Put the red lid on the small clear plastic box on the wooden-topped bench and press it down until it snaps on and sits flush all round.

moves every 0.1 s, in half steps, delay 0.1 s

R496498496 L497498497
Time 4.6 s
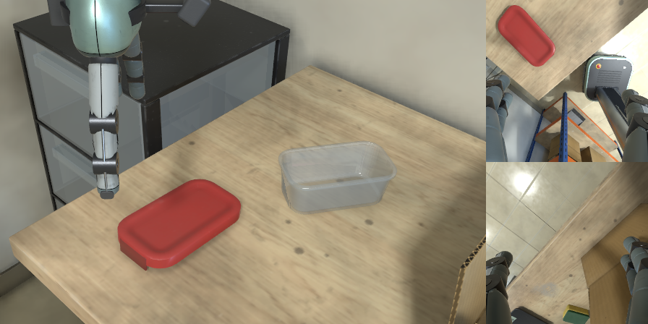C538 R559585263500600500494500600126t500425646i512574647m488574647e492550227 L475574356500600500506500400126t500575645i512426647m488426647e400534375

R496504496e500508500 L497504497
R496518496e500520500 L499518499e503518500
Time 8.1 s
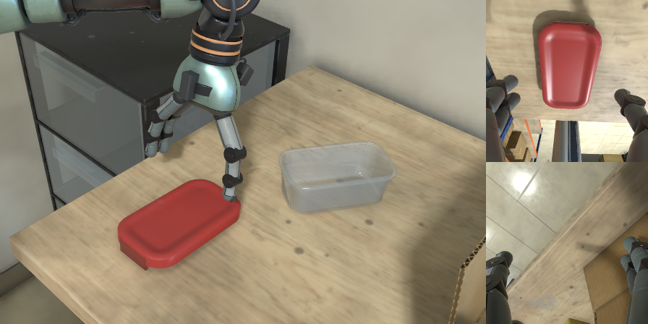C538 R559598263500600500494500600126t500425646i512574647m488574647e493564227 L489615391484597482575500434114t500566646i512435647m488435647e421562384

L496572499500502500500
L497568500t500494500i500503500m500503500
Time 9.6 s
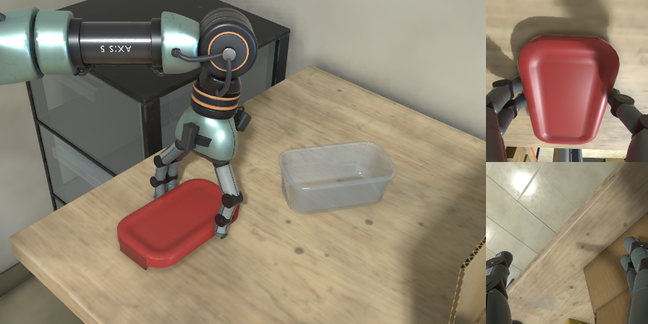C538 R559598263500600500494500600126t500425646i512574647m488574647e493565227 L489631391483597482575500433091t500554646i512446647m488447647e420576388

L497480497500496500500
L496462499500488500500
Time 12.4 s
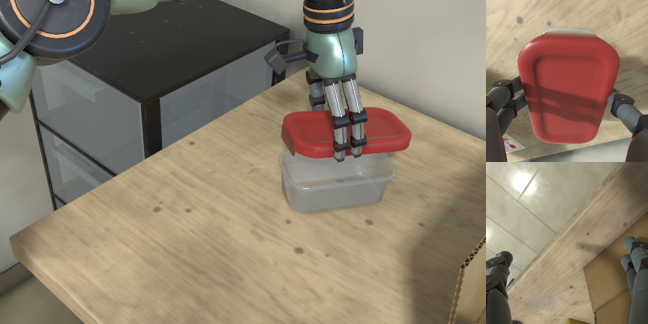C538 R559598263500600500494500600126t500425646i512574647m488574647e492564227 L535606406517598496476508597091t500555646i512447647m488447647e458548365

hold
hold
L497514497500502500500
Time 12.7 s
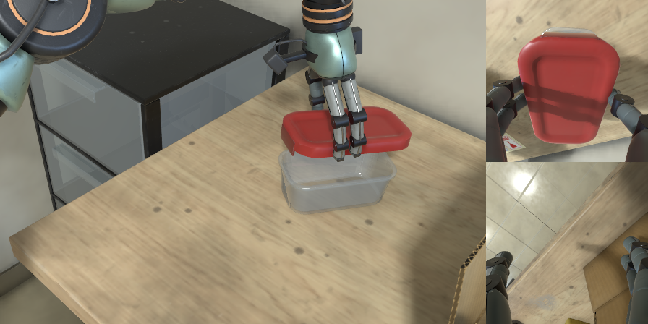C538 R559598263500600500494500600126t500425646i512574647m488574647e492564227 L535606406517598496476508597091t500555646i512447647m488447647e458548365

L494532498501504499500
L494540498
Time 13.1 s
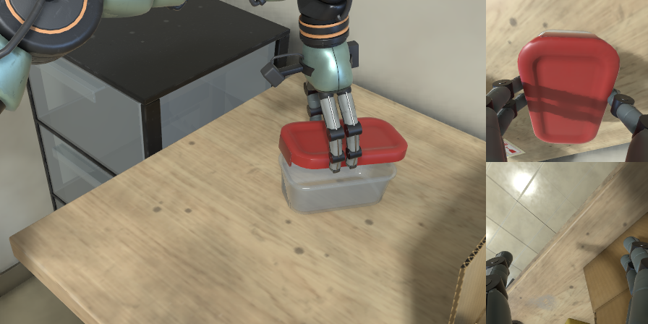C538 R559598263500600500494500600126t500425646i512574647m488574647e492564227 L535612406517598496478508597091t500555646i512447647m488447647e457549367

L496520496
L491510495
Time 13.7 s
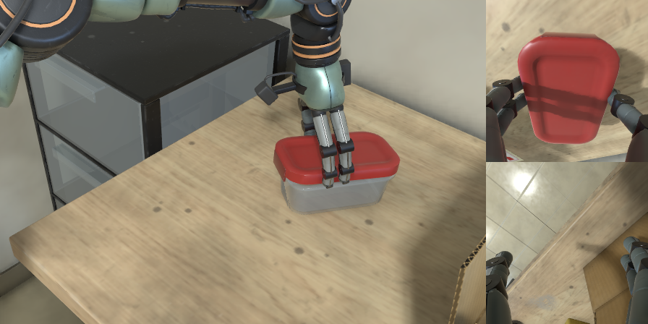C538 R559598263500600500494500600126t500425646i512574647m488574647e492564227 L533617405518598496478508597091t500555646i512447647m488447647e454549368

L498504490508500497500
L497508492511500497500
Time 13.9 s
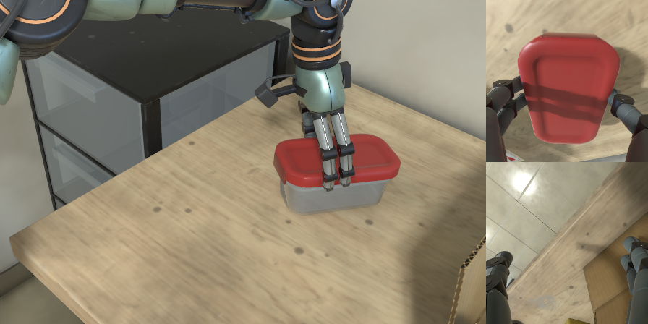C538 R559598263500600500494500600126t500425646i512574647m488574647e492564227 L534617404518598498478506597091t500555646i512447647m488447647e452548368

L497508492511500499500
L497506495
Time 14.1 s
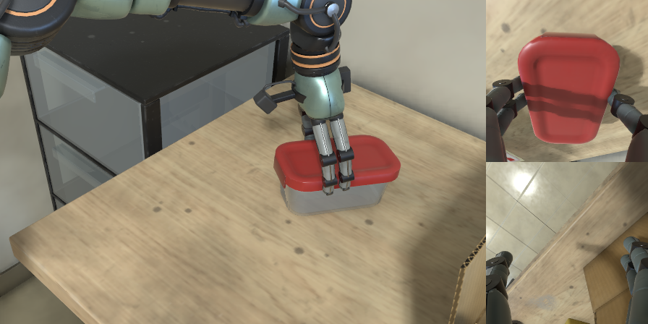C538 R559598263500600500494500600126t500425646i512574647m488574647e492564227 L534618404519598502478503597091t500555646i512447647m488447647e451547369

L498504496
L497504497501500499500
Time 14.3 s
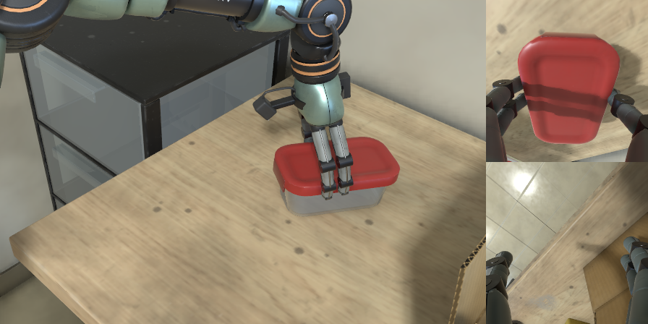C538 R559598263500600500494500600126t500425646i512574647m488574647e492564227 L534619403519598504478501598091t500555646i512447647m488447647e451547368

hold
hold
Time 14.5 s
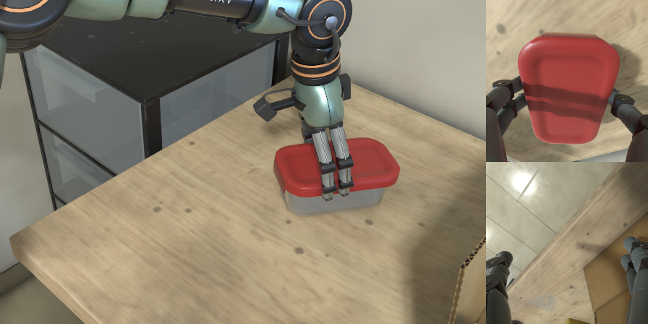C538 R559598263500600500494500600126t500425646i512574647m488574647e492564227 L534619403519598504478500598091t500555646i512447647m488447647e450547369

hold
L497506497
L497512497
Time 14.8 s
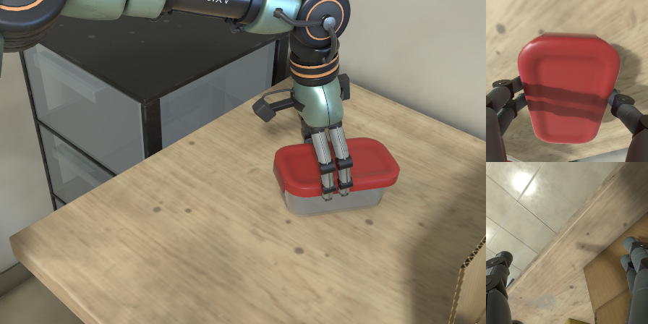C538 R559598263500600500494500600126t500425646i512574647m488574647e492564227 L534619403520598504478500598091t500555646i512447647m488447647e450547369

L497516497
L497520497
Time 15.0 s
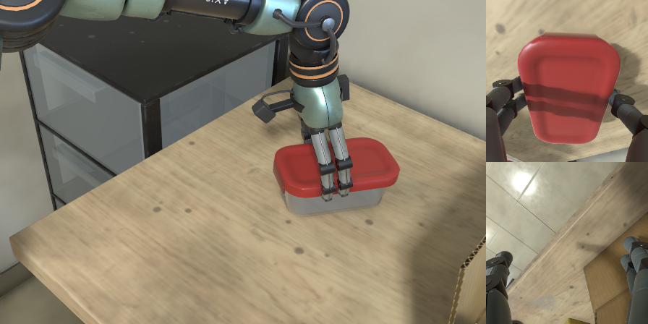C538 R559598263500600500494500600126t500425646i512574647m488574647e492564227 L534620403520598504478500598091t500555646i512447647m488447647e450547369

hold
hold
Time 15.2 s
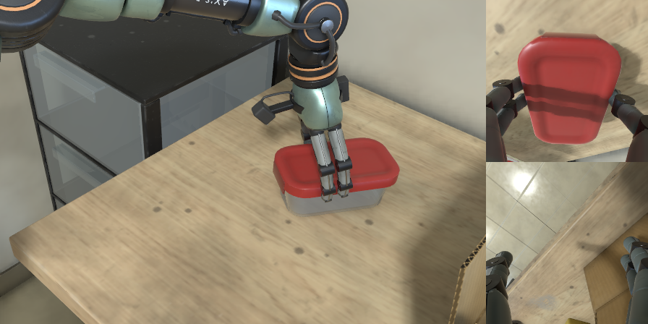C538 R559598263500600500494500600126t500425646i512574647m488574647e492564227 L534620403520598504478500598091t500556646i512447647m488448647e450547369

hold
L497510497t500480500i500515500m500515500
L497504497t500501500i500500501m500501500
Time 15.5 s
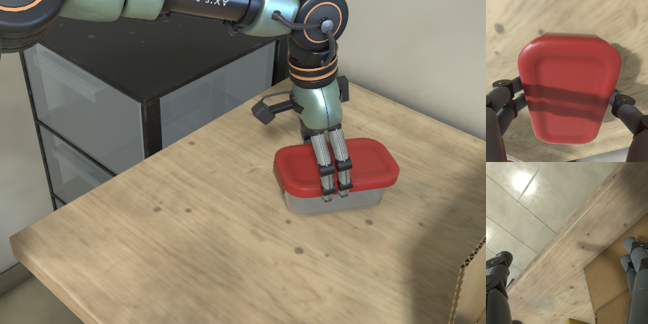C538 R559598263500600500494500600126t500425646i512574647m488574647e492564227 L534620403520598504478500598091t500556645i512447647m488448647e450547369

L499502499t500501500i500499500m500499500
Lt500502500i500498500m500498500
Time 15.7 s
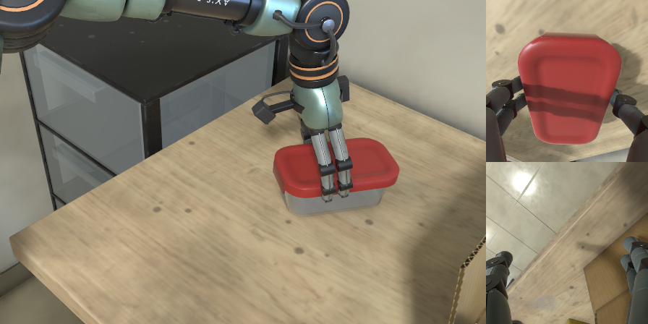C538 R559598263500600500494500600126t500425646i512574647m488574647e492564227 L534620403520598504478500598095t500558645i512446647m488446647e450547369

Lt500503500i500497500m500497500
L497494497t500508500i500493500m500492500
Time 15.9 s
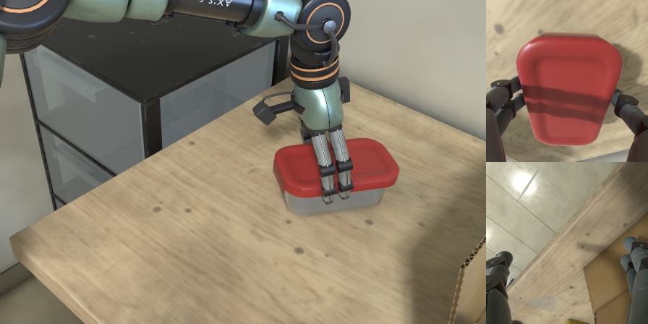C538 R559598263500600500494500600126t500425646i512574647m488574647e492564227 L534621403519598504478500598097t500559645i512444647m488445647e450547369

L497474497t500514500i500484500m500484500
L497450497t500513501i500487501m500487501
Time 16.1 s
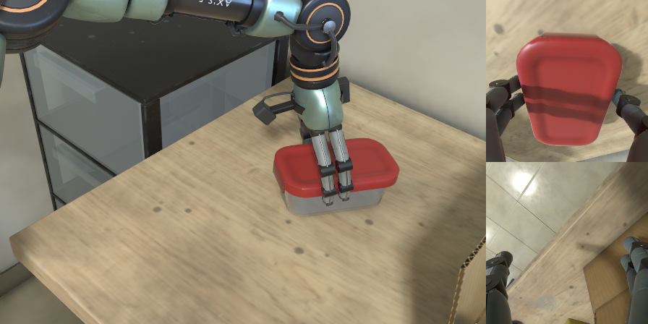C538 R559598263500600500494500600126t500425646i512574647m488574647e492564227 L534618403519598504478500598118t500569645i512434647m488434647e450547369

L493426493t500507501i500489500m500489500
L487412488t500504500
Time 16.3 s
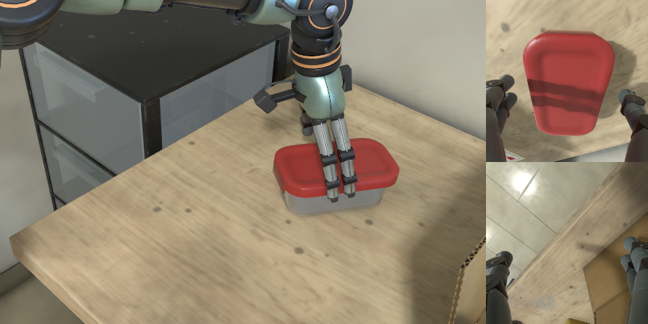C538 R559598263500600500494500600126t500425646i512574647m488574647e492564227 L533612403519598504478500598126t500573646i512429647m488429647e449545367

L473412476
L461420468
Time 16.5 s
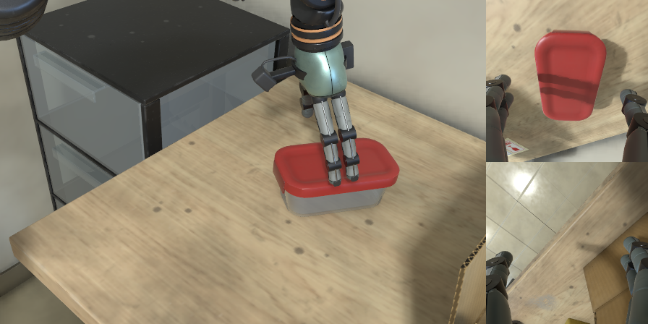C538 R559598263500600500494500600126t500425646i512574647m488574647e492564227 L531603401520598504478500598126t500575646i512426647m488426647e446541366

L460442470
L467458474
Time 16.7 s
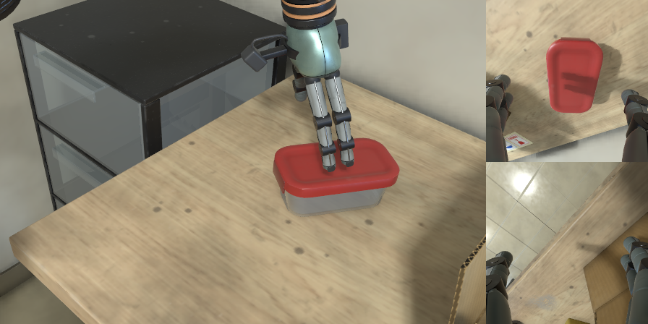C538 R559598263500600500494500600126t500425646i512574647m488574647e492564227 L527596398520598504478500598126t500575646i512426647m488426647e441538366

L481478483
hold
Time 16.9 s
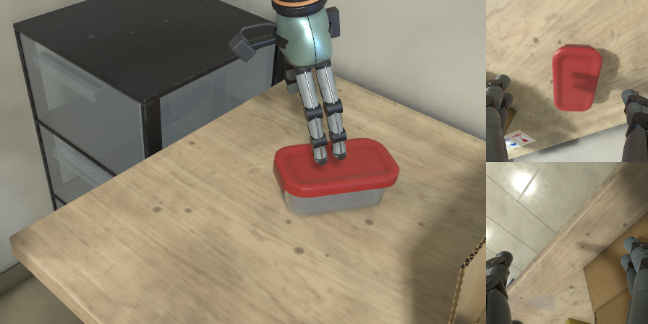C538 R559598263500600500494500600126t500425646i512574647m488574647e492564227 L525594396520598504478500598126t500575646i512426647m488426647e438537366

hold
hold
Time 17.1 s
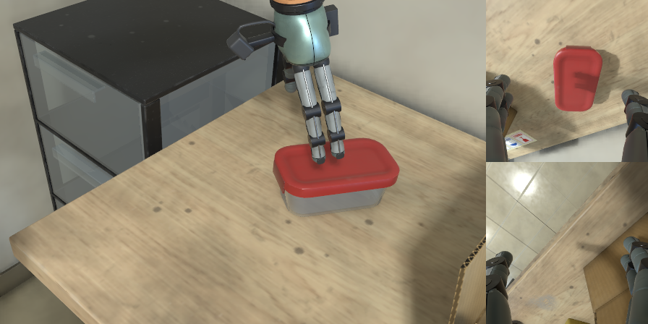C538 R559598263500600500494500600126t500425646i512574647m488574647e492564227 L525594396519598504478500598126t500575646i512426647m488426647e438537366

hold
hold
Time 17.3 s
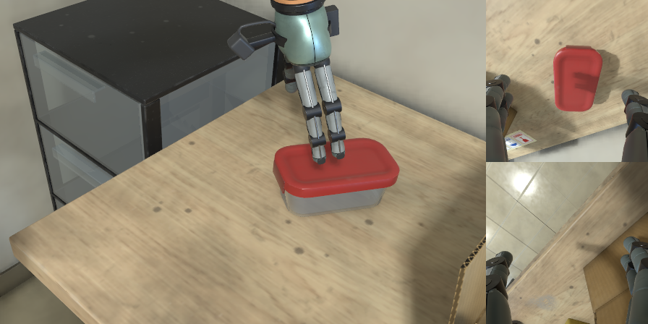C538 R559598263500600500494500600126t500425646i512574647m488574647e492564227 L525594396519598504478500598126t500575646i512426647m488426647e438537366

hold
hold
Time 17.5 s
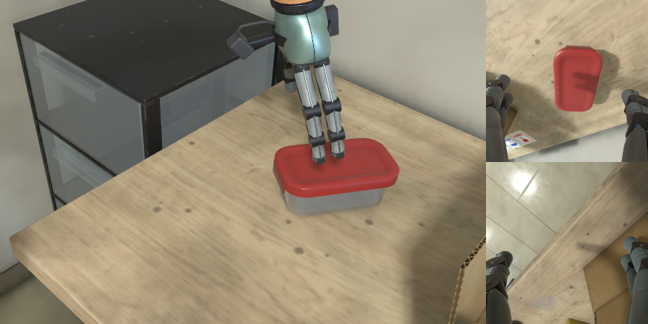C538 R559598263500600500494500600126t500425646i512574647m488574647e492564227 L525594396519598504478500598126t500575646i512426647m488426647e438537366

hold
hold
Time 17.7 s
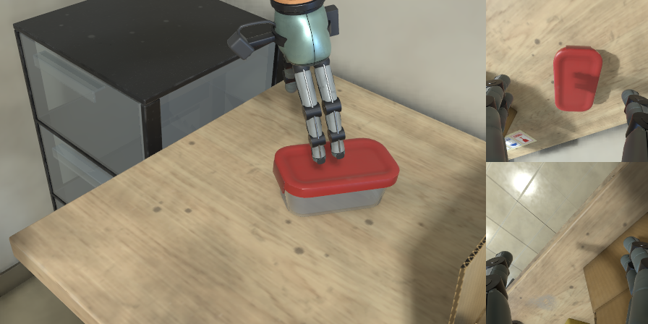C538 R559598263500600500494500600126t500425646i512574647m488574647e492564227 L525594396519598504478500598126t500575646i512426647m488426647e438537366

hold
hold
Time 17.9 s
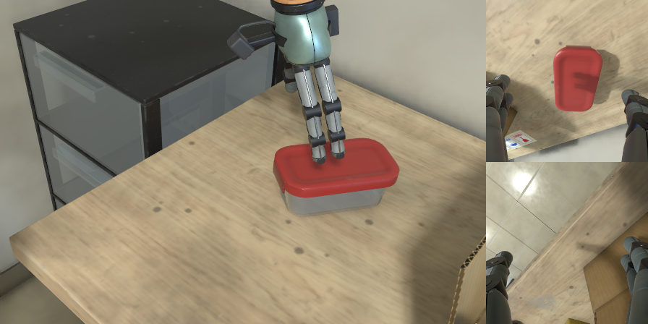C538 R559598263500600500494500600126t500425646i512574647m488574647e492564227 L525594396519598504478500598126t500575646i512426647m488426647e438537366

done
